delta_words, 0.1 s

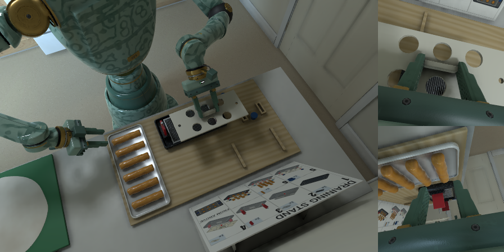R -327 815 364, 66 70 28, -40 0 92, 39. L 45 755 432, 27 73 -62, -92 0 -40, 49. Base. Camera 912, -2 89 45, 100 3 0

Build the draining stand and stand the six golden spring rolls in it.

R right 0 L left 43 away 16 tipaway 0 close 10 B500500500
